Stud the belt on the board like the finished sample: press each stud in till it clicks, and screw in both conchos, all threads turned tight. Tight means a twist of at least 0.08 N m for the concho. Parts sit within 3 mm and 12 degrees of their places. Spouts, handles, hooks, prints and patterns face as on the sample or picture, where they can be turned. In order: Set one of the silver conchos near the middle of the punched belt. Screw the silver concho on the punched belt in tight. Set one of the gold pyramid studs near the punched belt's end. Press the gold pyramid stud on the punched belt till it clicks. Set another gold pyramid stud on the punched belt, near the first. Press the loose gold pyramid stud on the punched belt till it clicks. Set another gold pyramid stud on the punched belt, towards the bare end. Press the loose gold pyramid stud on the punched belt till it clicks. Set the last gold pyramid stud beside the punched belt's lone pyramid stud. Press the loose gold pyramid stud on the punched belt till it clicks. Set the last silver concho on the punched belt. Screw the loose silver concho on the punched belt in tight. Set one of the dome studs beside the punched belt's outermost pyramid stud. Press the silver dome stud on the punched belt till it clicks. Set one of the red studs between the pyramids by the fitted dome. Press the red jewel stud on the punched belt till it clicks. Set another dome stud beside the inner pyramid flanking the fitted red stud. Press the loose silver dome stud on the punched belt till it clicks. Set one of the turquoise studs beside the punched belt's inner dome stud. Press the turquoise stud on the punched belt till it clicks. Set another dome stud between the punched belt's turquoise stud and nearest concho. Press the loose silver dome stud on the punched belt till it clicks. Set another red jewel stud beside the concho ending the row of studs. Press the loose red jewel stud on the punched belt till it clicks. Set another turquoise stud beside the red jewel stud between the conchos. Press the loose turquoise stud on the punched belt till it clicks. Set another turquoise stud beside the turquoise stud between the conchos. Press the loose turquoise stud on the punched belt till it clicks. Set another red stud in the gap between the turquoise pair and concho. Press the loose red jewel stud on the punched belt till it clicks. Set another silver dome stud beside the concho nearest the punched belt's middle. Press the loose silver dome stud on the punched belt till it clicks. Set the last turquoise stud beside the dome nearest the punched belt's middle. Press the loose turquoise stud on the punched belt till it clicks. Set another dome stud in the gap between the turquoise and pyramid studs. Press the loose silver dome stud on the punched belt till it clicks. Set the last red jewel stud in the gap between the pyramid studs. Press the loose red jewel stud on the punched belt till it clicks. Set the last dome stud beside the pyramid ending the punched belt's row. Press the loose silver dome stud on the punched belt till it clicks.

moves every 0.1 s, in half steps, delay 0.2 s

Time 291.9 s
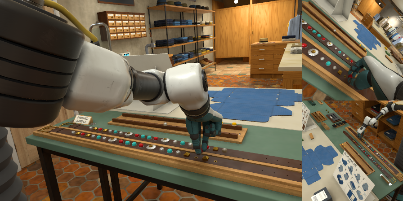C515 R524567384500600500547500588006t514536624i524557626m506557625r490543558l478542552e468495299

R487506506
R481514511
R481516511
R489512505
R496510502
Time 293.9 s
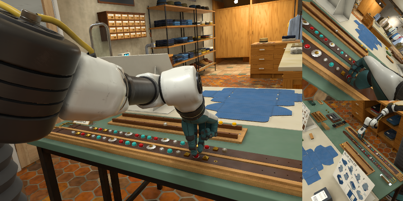C515 R521568385500600500547500588006t515537625i524560625m506557625r490541565l479539559e467499299

R498504501t501508497i499494499m500497498r500500499l500500499
R498508501t501514494i499490497m500494496r500500497l500500497
R497514499t502519491i498488496m499492495
R496518497t500508497i500496499m499496498r500500497l501501497
R496526497t501513494i499495498m499494497r500500497
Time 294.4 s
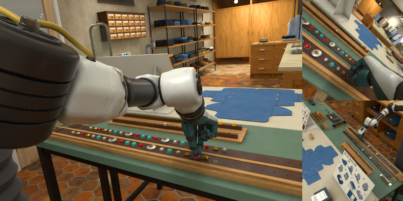C515 R521569385500600500547500588000t516545623i523556624m506551624r490541565l479539558e466500299

R497532499i499494498m500494497l501501498
R497540499t501508497i499497499m500496499r500500497l500500498
R497540499t500502499i500500501m500499500r500501498l500500498
Rt500502500
Ri500499500r500501501l500500501
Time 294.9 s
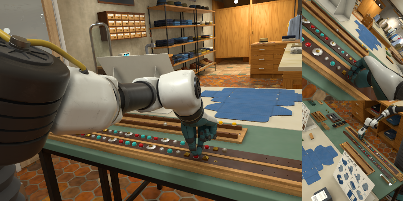C515 R521570385502600500547499588000t515546622i523554624m506550623r490541560l479540554e464504300

Rt500506498i500499499
Rt500507498m501501502
R496518497t500506498r500500501
R497492495t500501500i500501500m501505503r500500502l500500502
R494474510t499490501i500507501m500513503r500498504l500499504
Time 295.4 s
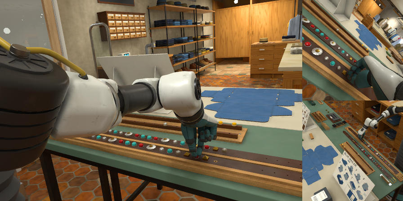C515 R521570385502600500547499588000t516543623i523555624m506548621r490542560l478540554e464506301

R489466532t498486502i500507501m500513503
R479468559502502499500i500506501m500509501r500499503l501499503
R475478578
R474486594502504499500
R477492602
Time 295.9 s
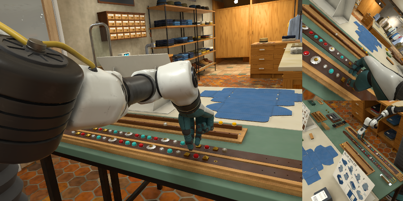C515 R519566392500600500548500588016t515531625i524562626m506562625r490540565l479539559e465504302

R477496602502502499500
R477498602
R477498600501502497500
R476498598501502497500
R475500596
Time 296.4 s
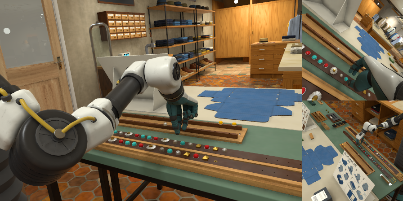C515 R514565416500600502549498587017t515530625i524563626m506563625r490540566l479539559e454532330

R475504596502502499500
R477506591502504499500
R480510578
R486508553501502497500
R492504526
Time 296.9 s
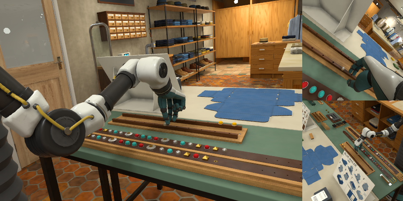C515 R508566440501600502551497586017t515530625i524563626m506563625r490540566l479539559e444538359

hold
hold
hold
R487502506
R479510512
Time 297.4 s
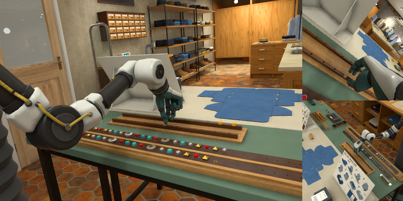C515 R507567445502600503552497586017t515530625i524563626m506563625r490540566l479539559e441537367

R479516512
R489514505
R497510499
R499506498t500507500i500494500m500495500
R497502499
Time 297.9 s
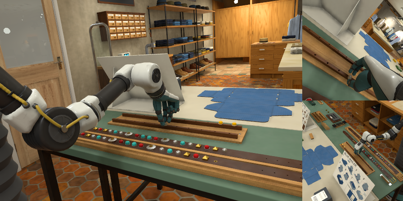C515 R504571447502600503552497586017t515530625i524563626m506563625r490540566l479539559e438538368

R497500499t500507500i500494500m500495500
Rt500502499i500494499m500495500
Ri500499499m500495500
Rt501504499i500498499m500499499
Rt501510498i499497499m500499499r500500499l500500499
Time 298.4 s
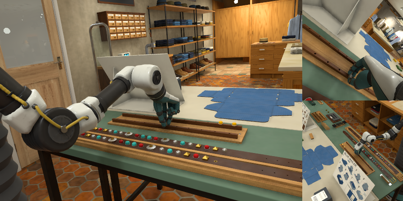C515 R505572447502600503552496586006t514535625i524556626m506557626r490540566l479539559e438538368

Rt501511497i499495499m500498498r500500497l500500497
R497496499
R497488499r500500497l501500497
R497478499m499496498r500500497
R499468498t501508498l501501498
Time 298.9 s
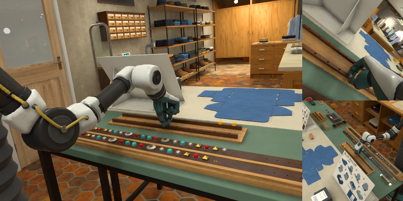C515 R504572446502600503552497586004t515537625i524557626m507557625r490540563l479539557e438538368

R501466493r500501497l500501498
R509472473
R518480449500498500500
R531488421i498494498m500498500r499501499l500501499
R539490404498498501500
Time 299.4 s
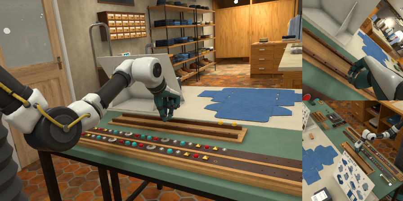C515 R506566443502600503552497586004t514538625i524557626m506556625r490541559l479540554e440538366

R543494395
R543496395499498503500m500498499r500501499l500500499
R541496396
R543496395498498501500
R541496396
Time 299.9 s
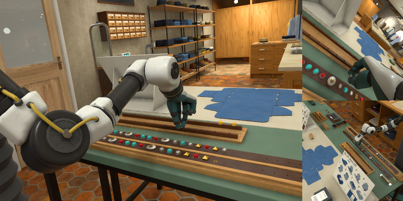C515 R516565420501600502550498586004t514538625i524557626m506556625r490542558l478541552e451535342

R541496396500498500500
R543498395500498500500
R544500397498498501500
R539504406498498501500
R534506417498498501500
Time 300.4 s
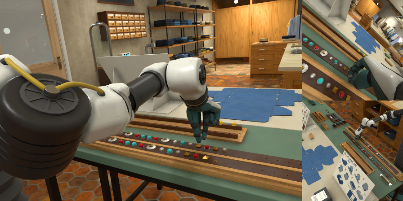C515 R527565394501600501549498587004t514538625i524557626m506556625r490542557l478541552e463516312

R525508437498498501500
R519506456
R509502478
hold
hold
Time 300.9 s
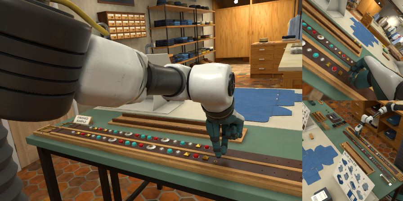C515 R535567377500600500548500588004t514538625i524557626m506556625r490542557l478541552e469495301

hold
hold
hold
R494498501
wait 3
R488504508
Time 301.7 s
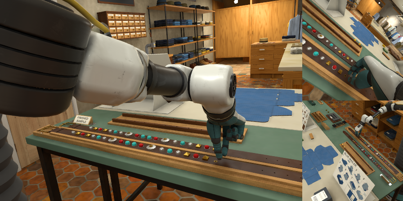C515 R535567377500600500548500588004t514538625i524557626m506556625r490542557l478541552e470494301

R479510512500498500500
R481514511
R489512505
R496510502
R497506499
hold
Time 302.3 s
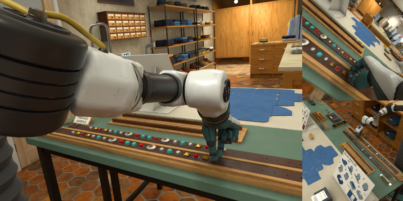C515 R532570379500600500547500588004t514538625i524557626m506556625r490542557l478541552e468499301

R497500499
hold
Rt500507498i499493498
hold
R497498499
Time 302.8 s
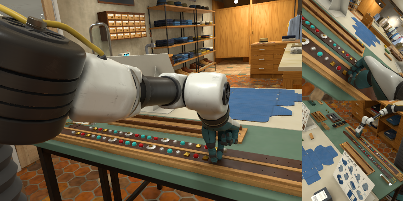C515 R532571379500600500547500588004t514538625i524557626m506556625r490542557l478541552e467500302

R497492499
R497490499
R500490500
R498496501
R498500501
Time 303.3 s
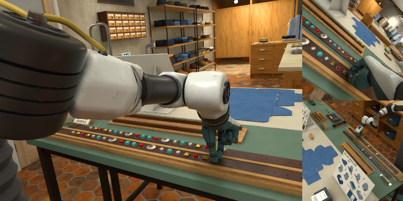C515 R532570378500600500547500588004t513537625i524556626m506556625r490542557l478541552e468499301

R496504502
R498504501
Rt503508498
hold
hold
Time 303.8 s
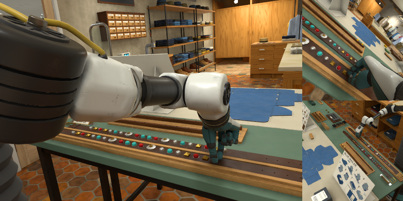C515 R532571378500600500547500588004t513537625i524556626m506556625r490542557l478541552e467500301

hold
Rt502506498i499496498
Rt501502500i500498500m500499500
R497496499t500499500i500501500m500501500
R497492499t500497500i500503500m500503500
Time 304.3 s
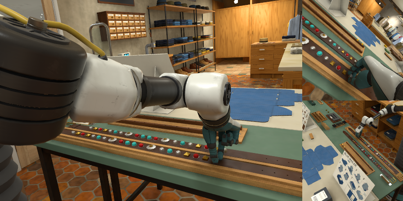C515 R532571378500600500547500588004t513537625i524556626m506556625r490542557l478541552e467500302

R498484501t500495500i500505500m500505500
R497478504t501505500i499497499m501500500r500498509l501498508
R495480503t502507499i499497499m501500500
R495488503t501508499i499498499
R495494503t501506498i500497499m500497499r500500501l500500501
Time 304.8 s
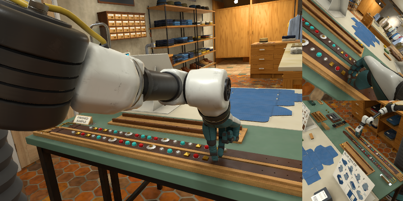C515 R532569378500600500547500588007t514536625i524557626m506559625r490540562l479539557e468497301

R496498502t501511496i499494498m499494498r500501498l500501498
R496500502t500501500i500496500m500495500r500501500l500501500
R498504501m500497501r500500501l500500501
R498508501i500497501m500497501
R496512500t501502499i500499499m500499499
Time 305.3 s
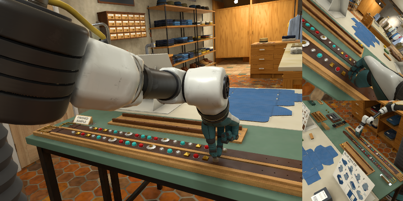C515 R532569379500600500547500588000t515544624i524554625m506555625r490541565l479540559e469496301

R495518498t501511497i499495498m500496498r500500498l500500498
R496524495t502519493i498492496m499493497r500500497l501500497
R494530496t502520492i498491497m499492497r500500497
R495536494r500500497l501501497
R495538494r500500497
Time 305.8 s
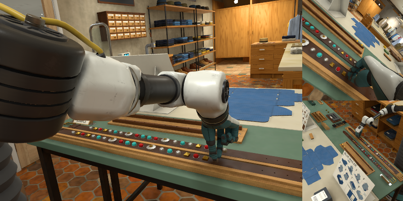C515 R532570379501600501546499589000t514543624i523550624m506552623r490540564l479539558e467500302

Ri498494497r500500497l500500498
Rr500500497l500500498
hold
Rr500501497l500501498
R497520493t503518493i498496498m500494499r500500499l500500499
R496494491t502508496i499501499m500498500r500500502l500500502
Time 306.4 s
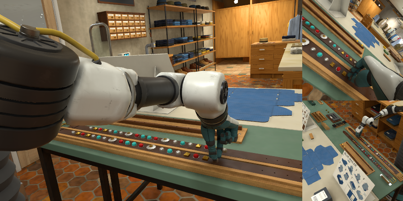C515 R532570379502600501546498589000t514543624i523549624m506552623r490540559l479540554e467502302

R506468493t501491500i502512501m501509502r500499504l500499506
R522444496t501472501i502520501m500522502
R541420498t500471501i501524501m500525501r500500502
R554408497i499518500r500500502l500500502
R562400495r500500502
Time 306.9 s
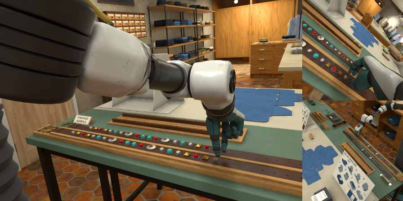C515 R536564378500600500547500588024t515527625i525566625m506567625r490540562l478539558e471492301

R566400495r500500502l501500501
R561410493r500500502
R547430496
R530454497
R511478499
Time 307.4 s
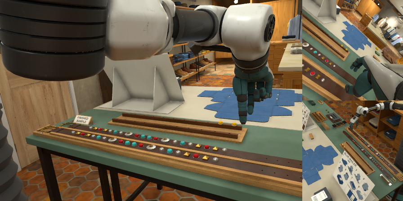C515 R551542376500600500547500588050t515514624i524579625m506579625r490540565l479539560e475488307

hold
hold
hold
hold
hold
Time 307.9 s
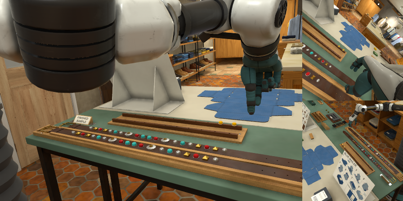C515 R554538376500600500547500588050t515514624i524579625m506579625r490540565l479539560e476491311

hold
hold
hold
hold
hold
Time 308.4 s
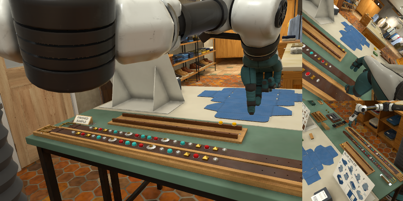C515 R554538376500600500547500588050t515514624i524579625m506579625r490540565l479539560e476491311

done
